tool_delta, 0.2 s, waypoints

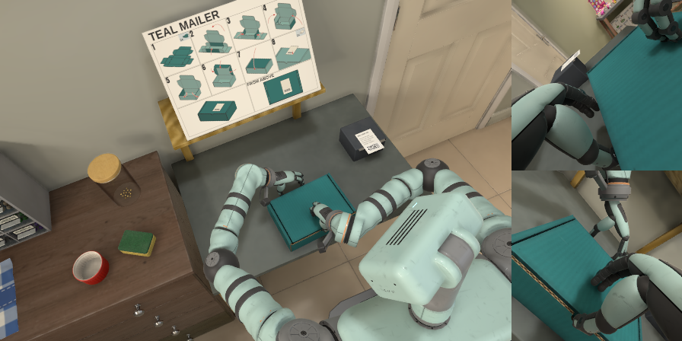R 71 1041 471, -5 99 11, -42 -12 90, 44, tips 12 12 105, 18 67 105, 4 69 105. L -8 1069 605, 20 98 1, -87 18 -47, 60, tips 13 -3 105, 18 -76 105, 3 -76 105. Base. Camera 1876, -10 84 54, 99 12 0

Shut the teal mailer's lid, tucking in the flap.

R501498506506500500502t500500500i500501500m500500499 L500500500500500500501t500500500i500500500m500499500 B500500500
